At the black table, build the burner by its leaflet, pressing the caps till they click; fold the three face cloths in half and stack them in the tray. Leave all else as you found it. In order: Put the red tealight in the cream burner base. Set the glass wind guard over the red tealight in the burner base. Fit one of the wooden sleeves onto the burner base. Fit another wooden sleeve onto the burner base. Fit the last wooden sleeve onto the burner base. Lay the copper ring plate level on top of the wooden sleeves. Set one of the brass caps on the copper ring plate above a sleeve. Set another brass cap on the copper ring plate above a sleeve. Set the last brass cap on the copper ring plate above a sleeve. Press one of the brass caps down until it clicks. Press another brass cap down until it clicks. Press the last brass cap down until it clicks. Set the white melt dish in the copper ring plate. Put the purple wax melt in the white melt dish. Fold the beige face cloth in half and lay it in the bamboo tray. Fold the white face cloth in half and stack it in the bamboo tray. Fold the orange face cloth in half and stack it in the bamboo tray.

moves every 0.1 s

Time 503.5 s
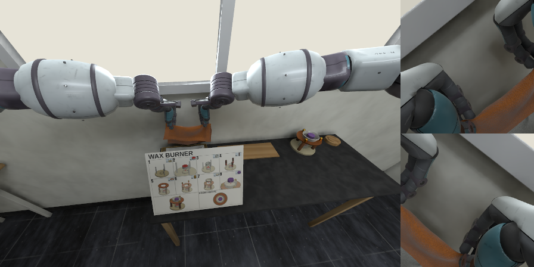C542 R507603383500600500475500597000t522552651i529572654m506569653e620520321 L464603377500600500493500400000t523450652i529429654m506432653e364524296 E495542

hold
hold
hold
hold
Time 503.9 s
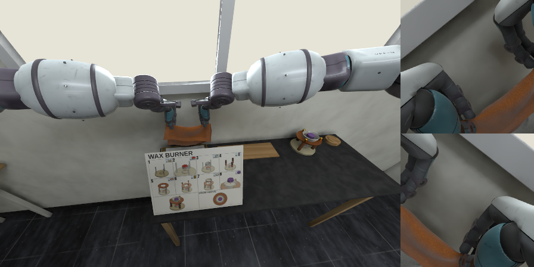C542 R507603383500600500475500597000t522552651i529572654m506569653e620520321 L464603377500600500493500400000t523450652i529429654m506432653e364524296 E495542

hold
hold
hold
hold
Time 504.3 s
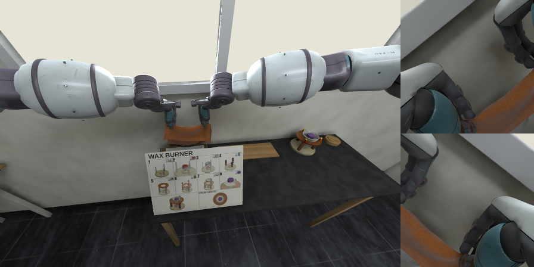C542 R507603384500600500475500597000t522552651i529572654m506569653e620520321 L464603377500600500493500400000t523450652i529429654m506432653e364524296 E495542

hold
hold
hold
hold
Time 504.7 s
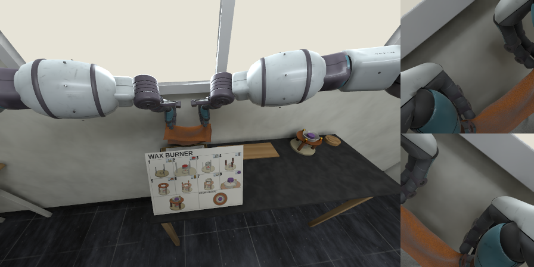C542 R507603383500600500475500597000t522552651i529572654m506569653e620520321 L464603377500600500493500400000t523450652i529429654m506432653e364524296 E495542

hold
hold
hold
hold
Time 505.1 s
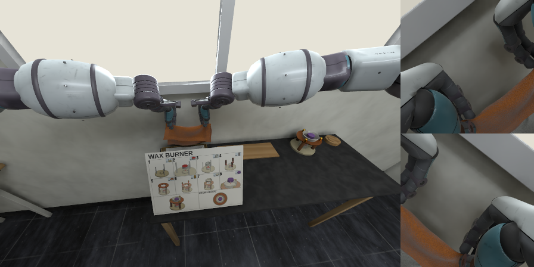C542 R507603383500600500475500597000t522552651i529572654m506569653e620520321 L464603377500600500493500400000t523450652i529429654m506432653e364524296 E495542

hold
R499504498499500500500 L499504498499500500500
R497508496497500500500 L497508496497500500500
R496512493495500499500 L495512493495500499500
R494514492495499499500 L493514492495499499500
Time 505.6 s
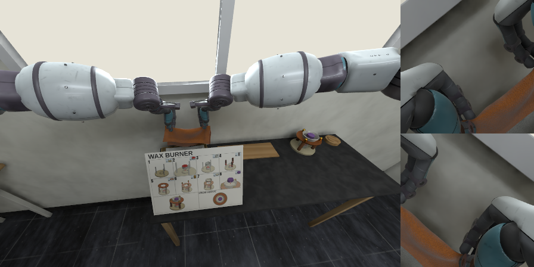C542 R506606382500600496475504597000t522552651i529572654m506569653e618521322 L463606375500600496493496400000t523450652i529429654m506432653e363526296 E495542

R494517491494499499500 L493517491494499499500
R494518491494500499500 L494517491494500500500
R495517492494500499500e492503505 L494517491494500500500e498503499
R496517492494499500500e493503505 L495517492494499499500e498503499
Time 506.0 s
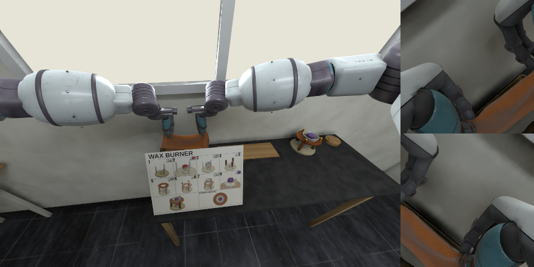C542 R504614377502599487475513596000t522551651i529572654m506569653e615523325 L461614371501599487494487401000t523450652i529429654m506432653e362528295 E495542

R496518493495499500500 L495518493495500499500e499506500
R497520493495500499500 L496520493495500500500
R497518495495500499500 L496518494495500500500
R497518496496500500500 L497519495495500499500
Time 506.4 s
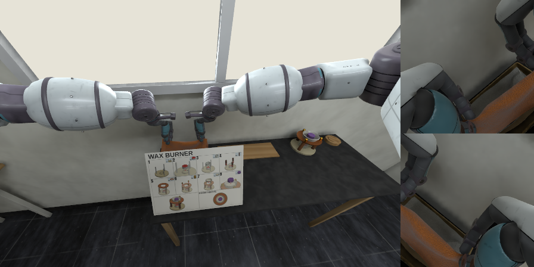C542 R502621374503598480474520594000t522551651i529572654m506569652e613526327 L459621367502598480494480402000t523450652i529429654m506432653e361531295 E495542

R498518496496500500500 L497518496496500499500
R499515496497500500500 L498514497497500500500
R499509497498500500500 L499510497498500500500
R499507497498500500500 L499508497
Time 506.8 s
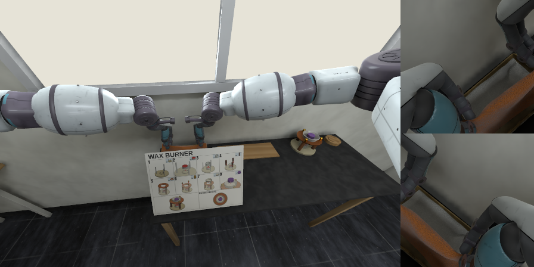C542 R502627372503597476474524594000t522551651i529572654m506569652e611530328 L458627366503597475494475403000t523450652i529429654m506432653e361534295 E495542

hold
hold
hold
hold
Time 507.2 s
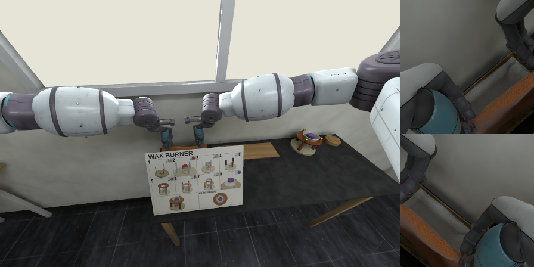C542 R501629372503597474474526593000t522551651i529572654m506569652e611530328 L458629365503597475494475403000t523450652i529429654m506432653e361535295 E495542

hold
hold
hold
hold
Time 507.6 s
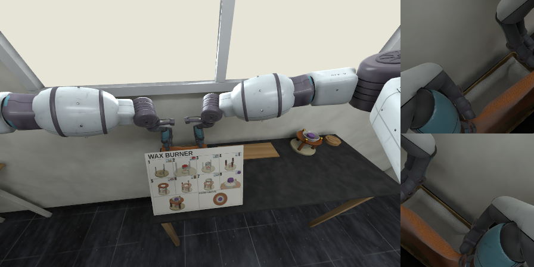C542 R501629372503597474474526593000t522551651i529572654m506569652e611530328 L458629365503597475494475403000t523450652i529429654m506432653e361535295 E495542

hold
hold
L500500500499500500500
hold
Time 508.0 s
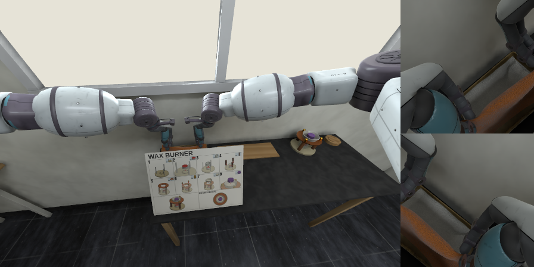C542 R501629372503597474474526593000t522551651i529572654m506569652e611530328 L458629365503597474494474403000t523450652i529429654m506432653e361535295 E495542

hold
hold
hold
hold
R501501501 L500501503e503497502
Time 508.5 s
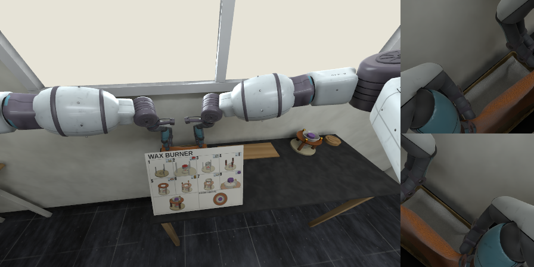C542 R501629372503597474474526593000t522551651i529572654m506569652e611530328 L458629365503597474494474404000t523450652i529429654m506432653e361535295 E495542

L501501507
R500501501 L501501508
R500503500 L500503507
R500503501 L499502506
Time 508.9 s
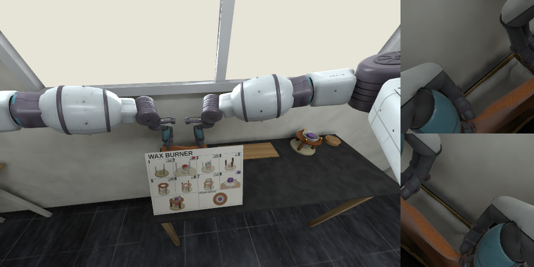C542 R501630372503597474474526593000t522551651i529572654m506569652e611531329 L458630368503596474494474404000t523450652i529429654m506432653e362535297 E495542

R500502501 L499502505
R500503500 L500503504
R500503500 L500504503
R500504501 L500504502
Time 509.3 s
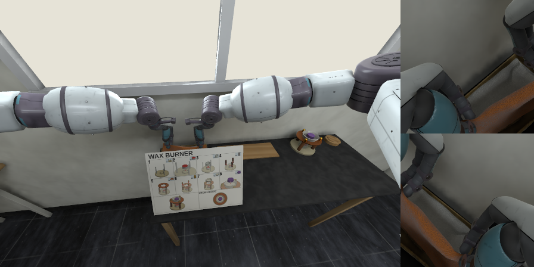C542 R501631373503597474474526593000t522551651i529572654m506569652e610532329 L458631371503597474494474404000t523450652i529429654m506432653e363536298 E495542

R499505501 L500505501
R499506500e497500502 L500506501
R500507500 L500507501
R500507501 L500507501
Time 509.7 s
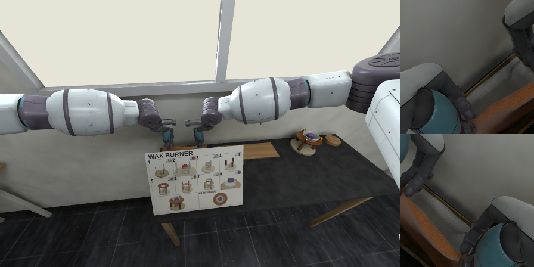C542 R501633373503597474474526593000t522551651i529572654m506569652e610532329 L458633371503596474494474404000t523450652i529429654m506432653e364537298 E495542

R500507501 L500507502
R500507502 L500507502e503500502
R500507503 L499508501
R500506504 L500507502
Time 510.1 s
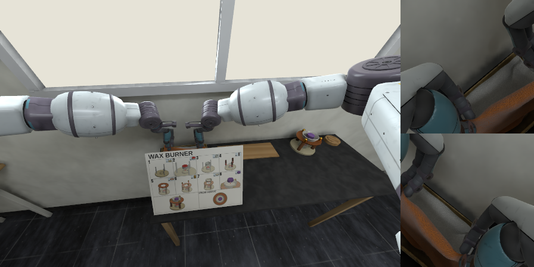C542 R501637374503597474474526593000t522551651i529572654m506569652e609534330 L457637372503597474494474404000t523450652i529429654m506432653e364538299 E495542

R500509504 L500509501
R499508505 L500508502
R499507506 L500507502
R500507508501501500500 L499508502
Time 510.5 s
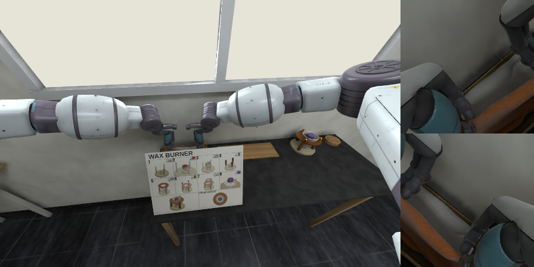C542 R501640377503597474475526593000t522551651i529572654m506569652e608536331 L458641372503596474494474404000t523450652i529429654m506432653e365540300 E495542

R500507509 L499508503
R499507509500500500500 L500509503
R499508510 L500509503
R499508511 L499509503
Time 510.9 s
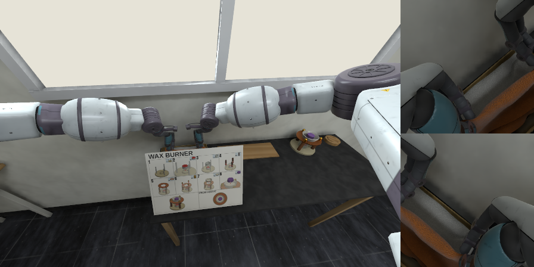C542 R501643380503597474475526593000t522551651i529572654m506569652e606539332 L457644374503597474494474404000t523450652i529429654m506432653e366543301 E495542

R499508511e493503504 L499509503
R498508512e492502504 L500509503e503502504
R498508512 L500509503
R499504508
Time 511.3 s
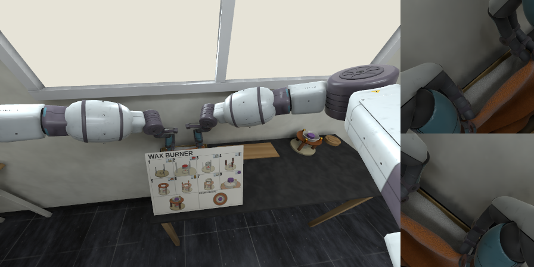C542 R500647385503597474475526593000t522551651i529572654m506569652e603540333 L457648375503596474494474404000t523450652i529429654m506432653e367544302 E495542

hold
hold
hold
hold
